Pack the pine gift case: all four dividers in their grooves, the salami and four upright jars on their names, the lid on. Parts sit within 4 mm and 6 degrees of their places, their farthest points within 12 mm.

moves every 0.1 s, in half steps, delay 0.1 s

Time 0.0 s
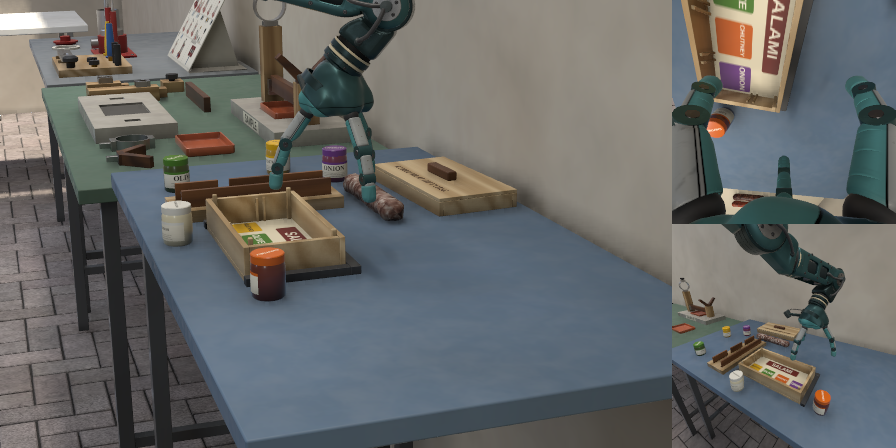C517 R499599618500600500600500498148t500416653i573542653m427542653e456516627

hold
R500500504500498500500t500506500i495497500m505497500
R503500510500492500500t500512500i490494500m510494500
R504502520500484500500t500511500i490494500m510494500
R505502527500476500500t500509500i491495500m509495500
R504504529500470500500t500506500i491495500m509495500
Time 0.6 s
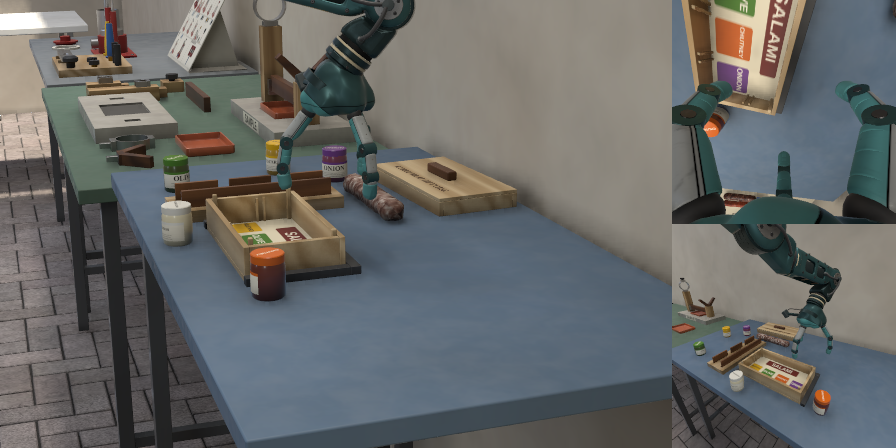C517 R499599621500600500600500506127t500428653i562536653m438536653e456516629

R502502530501466502500t500505500i491495500m509495500
R501500531500464504500t500505500i491495500m509495500
R502500533500464504500t500507500i491495500m509495500
R500500534502464504500t500508500i490494500m510494500
R496498536502464504500t500508500i490494500m510494500
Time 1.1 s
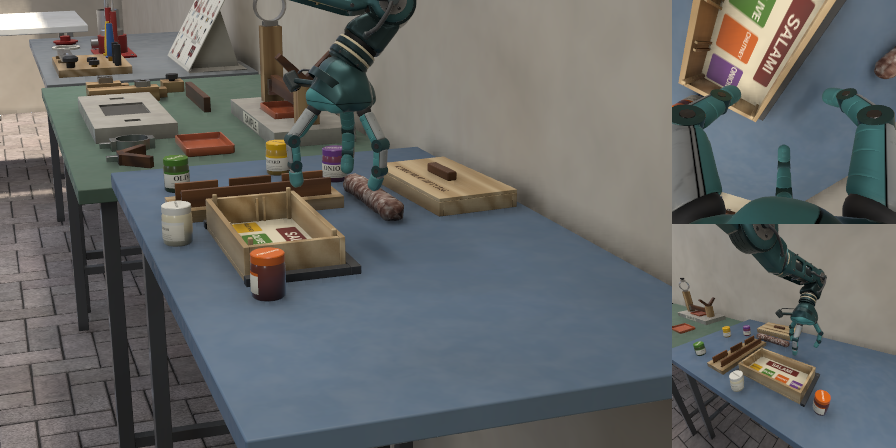C517 R500599630497600500592502539100t500438653i549528653m451528653e458515637

R495498539501464506500t500508500i490494500m510494500
R496498540501462506500t500508500i490494500m510494500
R495498541501464506500t500508500i489494500m511494500
R491500543501464506500t500509500i489494500m511494500
R489498544502464508500t500512500i489493500m511493500
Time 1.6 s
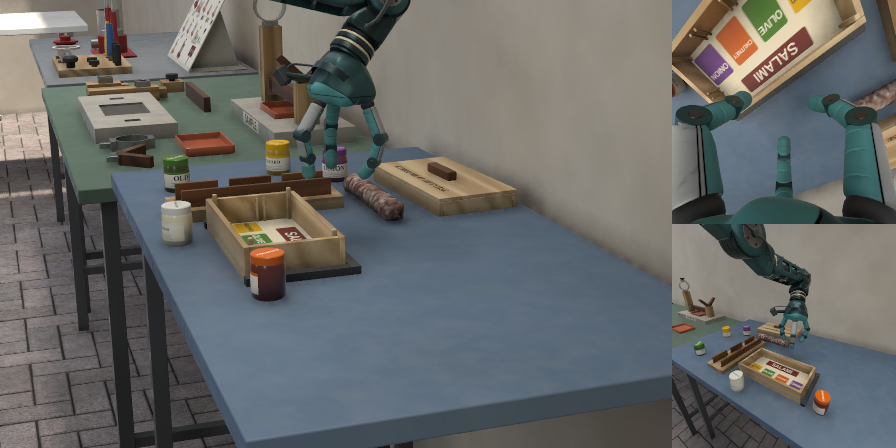C517 R498599641492600500573506568068t500451653i533519653m467519653e455518645

R488498545502464508500t500512500i489493500m511493500
R488498547504464507500t500513499i495497499m505497499
R485500549504464507500t500513499i495497499m505497499
R485500549501464506500t500513500
R484500551501464506500t500507497i487492495m513492495
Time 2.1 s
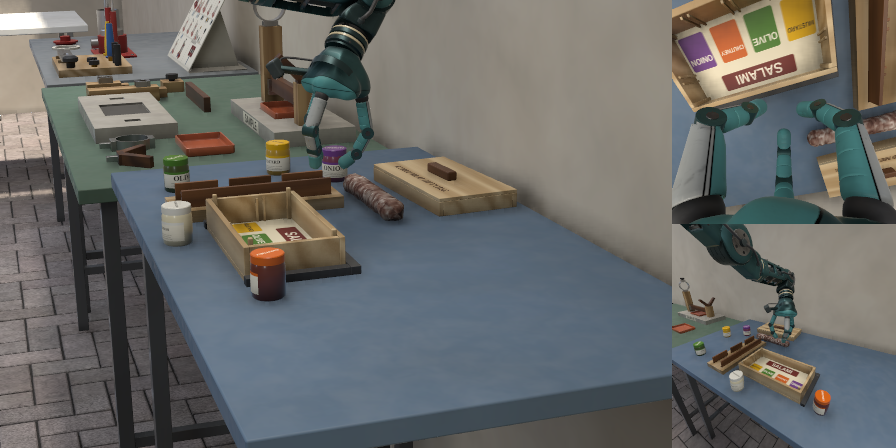C517 R494599654485599498544509589037t500470652i522513652m478513652e451521654

R481500553503464505500t500501500i499500500m501500500
R479500554505464504500t500503499i498499499m502499499
R474500554505464504500t500515495i487493493m513493493
R473502555504464503500t500500501i503502502m497502502
R468504555504464498500t500501500i499499500m501499500
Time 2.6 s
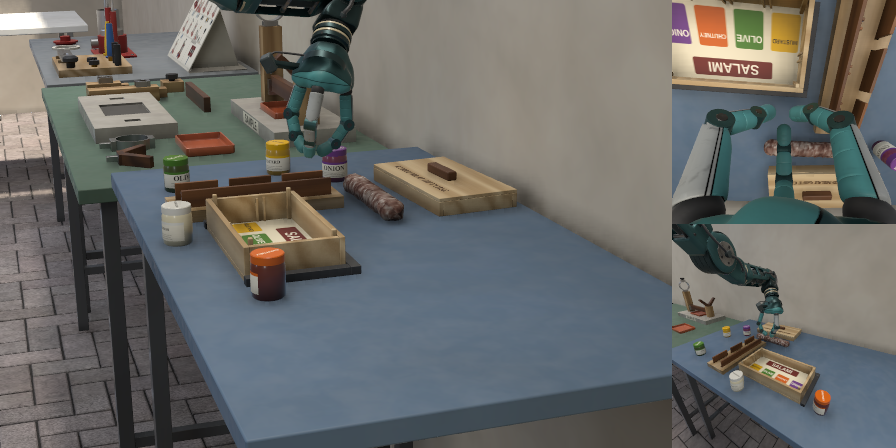C517 R488598669482598494510508599011t500483649i511506648m489506648e443527662

R463506558505464497500t500493503i510506504m490506504
R456510557506464495500
R449516558507464492500i505503502m495503502
R441526551509470486500t500499501
R436536542511476483500
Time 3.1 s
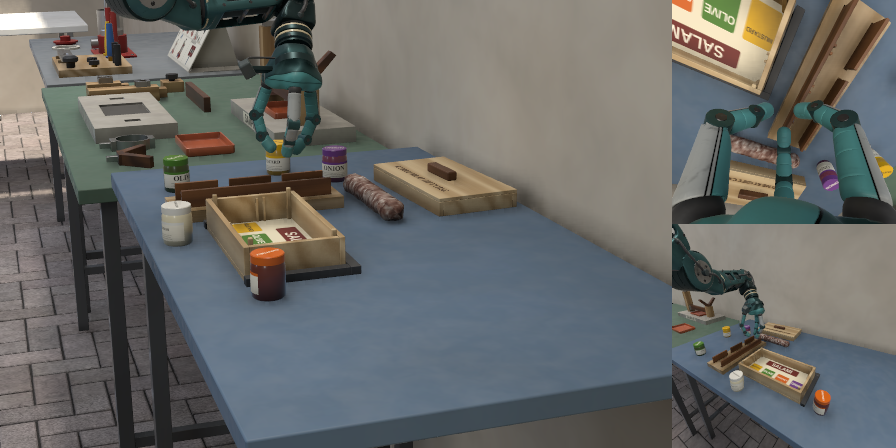C517 R476602685489599494476503597029t500477652i520511652m480511652e427537667

R444538527510486485500
R460536510508500489500
R480528501
R494518501
R500508500
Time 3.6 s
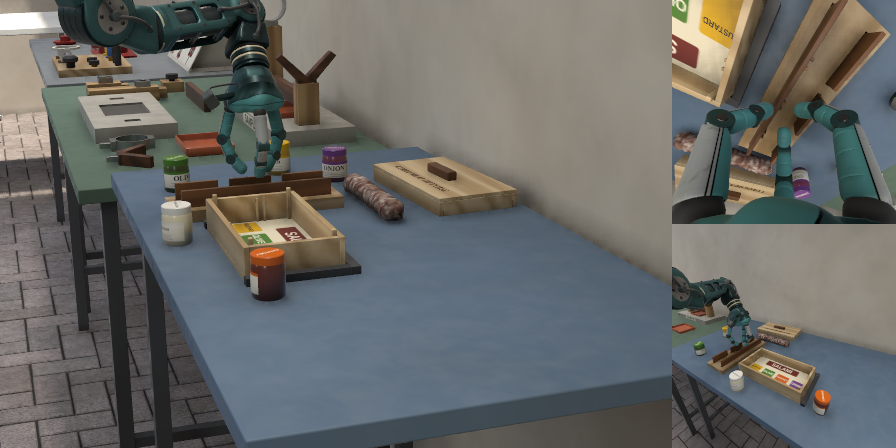C517 R465610689500600500470500595030t500477653i520512652m480512652e412546662

hold
hold
hold
hold
R500510500499502498500
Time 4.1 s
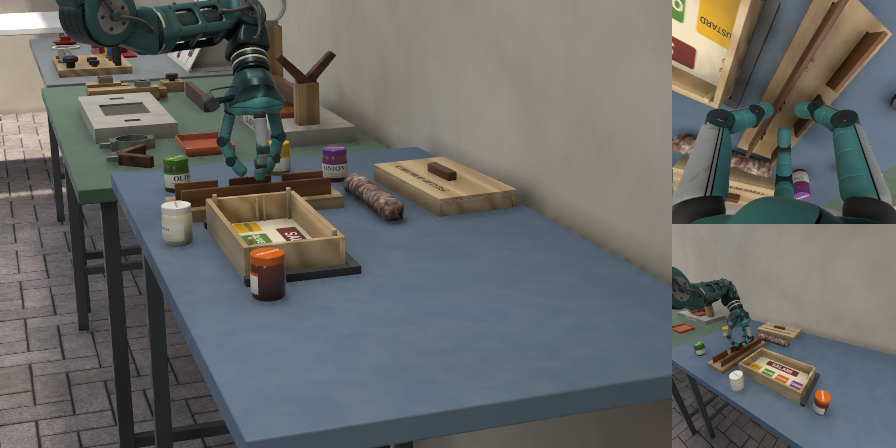C517 R465611689500600500470500595030t500477653i520512652m480512652e412546662

R500522500
R499528498
R499530498
R499522498
R500512500
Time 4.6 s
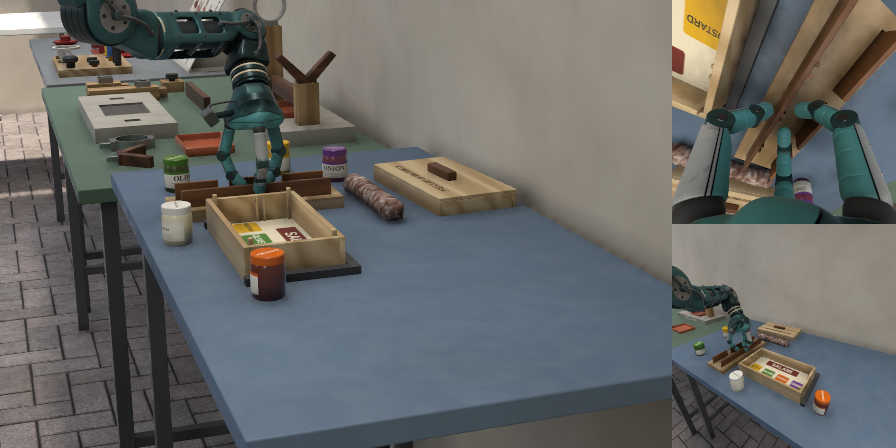C517 R465618689500600500471500596030t500477653i520512652m480512652e412546662

hold
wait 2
Rt500505500i496498500m504498500
hold
Rt500505500i496498500m504498500
Rt500505500i496497500m504497500
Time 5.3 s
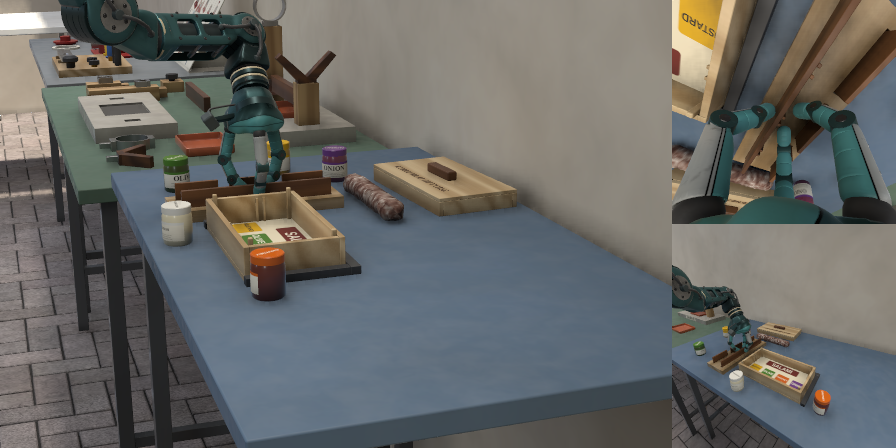C517 R465618689500600500471500596024t500480653i518510652m482510652e413546663

Rt500505500i496498500m504498500
Rt500505500i496497500m504497500
Rt500505500i495497500m505497500
Rt500500499i499500500m502499500
Rt500512493i486492491m514492491
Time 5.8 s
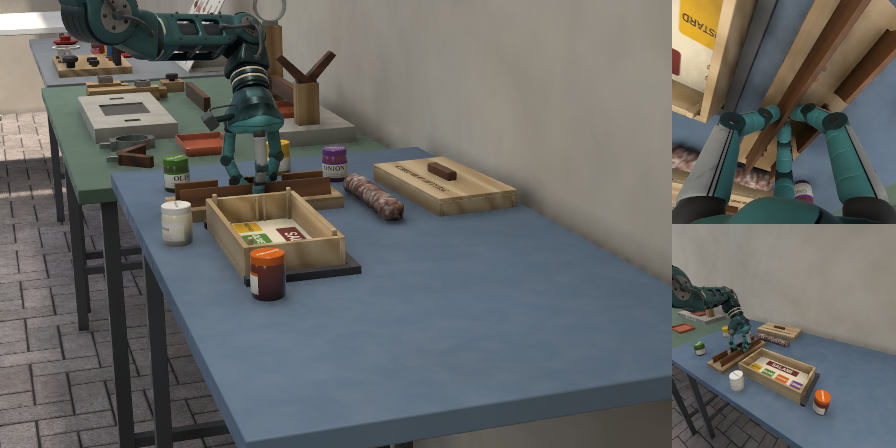C517 R465618689500600500471500596013t500486653i513508653m487508653e413546662

Rt500523486i472484479m527484479
Rt500531479i465480468m535480468
Ri467481470m533481470
R500492500i472483475m528483475
R500480500i472483475m528483476
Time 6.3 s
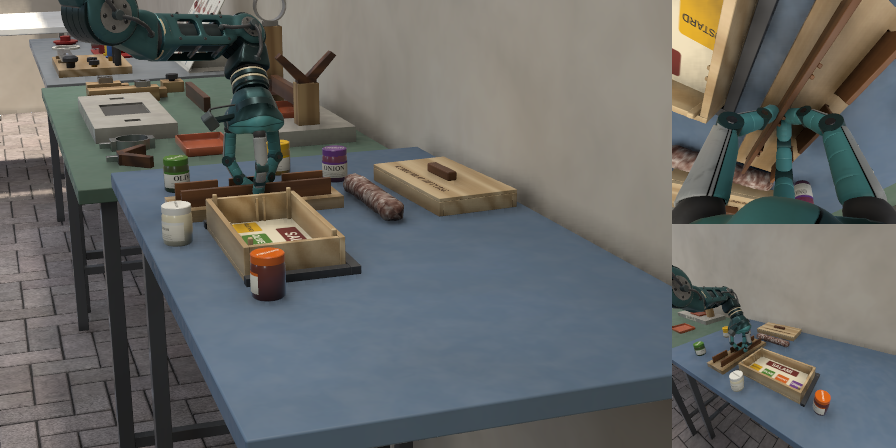C517 R465618689500600500471500596005t500484653i508504650m492504650e413546662

R508464503t500533478i472483475m527483476
R523448510499502503500i472482475m527483476
R540446515499510503500i473482475m527482476
R553462515499524503500t500533477i473482475m527482476
R553480511498534501500i473482475m526482476
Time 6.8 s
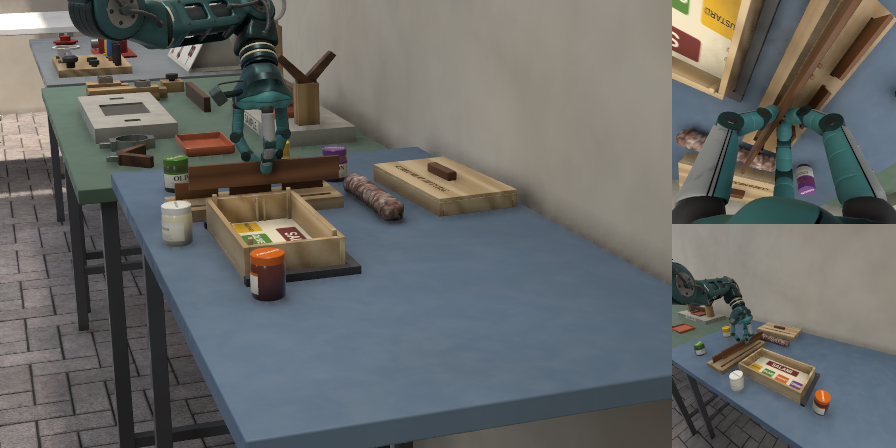C517 R470608691499600500474500597005t500484653i508504650m492504650e416543665

R542488503498536501500i473481475m526482476
R530492498500538500500i474481475m526481476
R524492494501538497500t500534477i474481476m526481477
R519494492499538498500i474480476m525481477
R519496492499538498500i474480476m525480477
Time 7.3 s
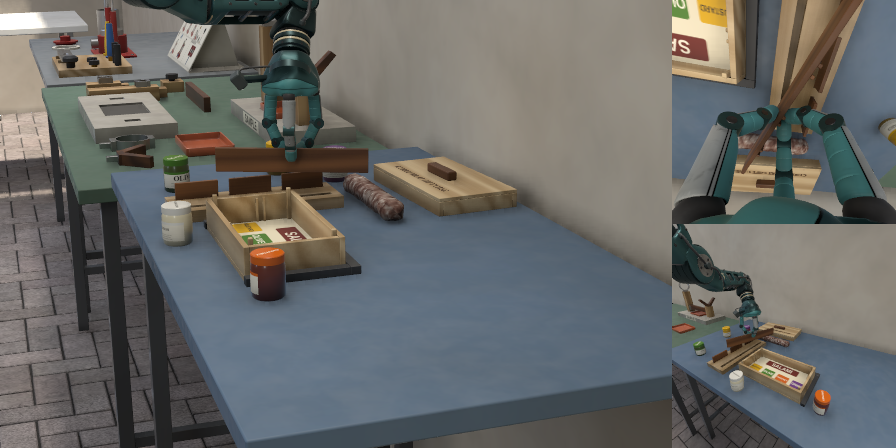C517 R481604692499600499508501600005t500485653i508504650m492504650e431533671

R519496492501536497500i475480476m525480477
R518496491502536499500i475480476m525480477
R517496489502538499500t500534476i475480476m524480477
R514496488502538499500i475479476m524480477
R512498489502538499500i475479476m524480477
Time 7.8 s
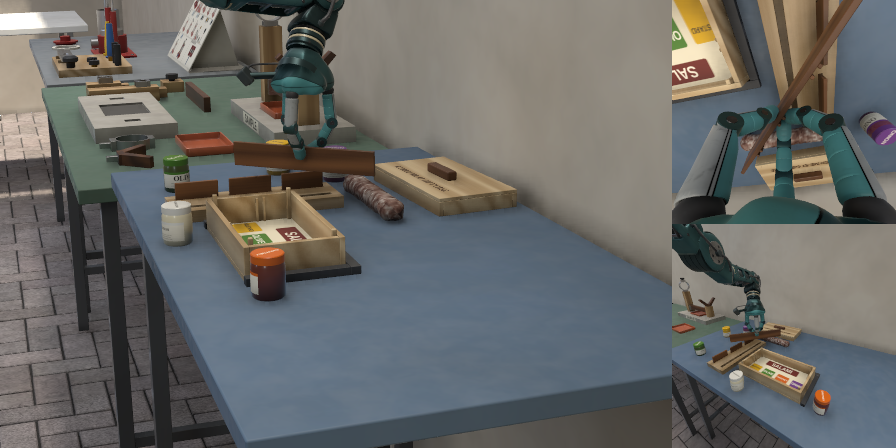C517 R486603689500600500543500590005t500485653i508504650m492504650e440525672

R514498488501538497500i476479477m524480478
R512496489501536497500i476479477m523480478
R511496487502536499500i476479477m523480478
R510498485502538499500i476479477m523479478
R509498484502538499500t500535475i477479477m523479478
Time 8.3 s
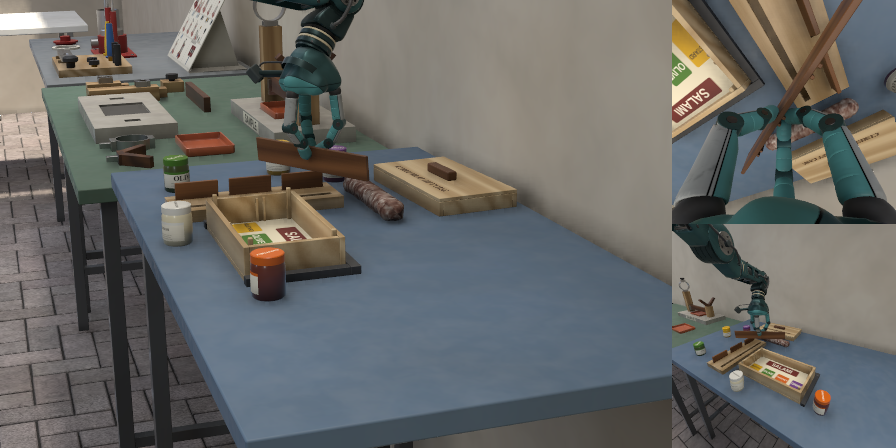C517 R489603686502600501572498569005t500485653i508504650m492504650e447520670

R508498485502538499500i477479478m522479479
R508498485503538501500i477479478m522479479
R506498486501536502500i477479478m522479479
R506498486500536500500i478479478m521479480
R505500484500538500500i478478479m521479480
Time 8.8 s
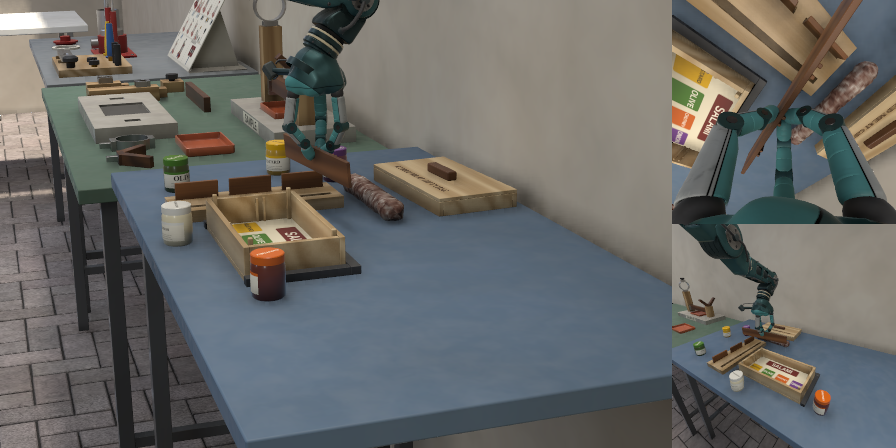C517 R491602682503600501592497539005t500485653i508504650m492504650e451517665

R505500484503538501500i478478479m521479480
R505500484503538501500t500535474i479478479m521479480
R504500482501536502500i479478479m520479480
R504500482501536502500i479478479m520479481
R503500485501538502500i479478479m520479481
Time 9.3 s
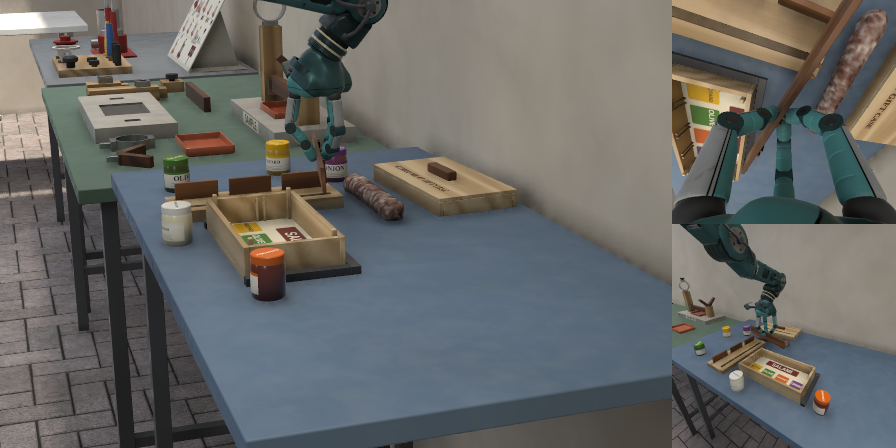C517 R493602678502600501600498503005t500485653i508504650m492504650e451520659

R502500483499538503500i480478479m519479481
R502500483498538501500i480478479m519478481
R501500484500538500500t500536474i480478480m519478482
R500500482501536502500i480478480m519478482
R501500481501538502500i481478480m518478482
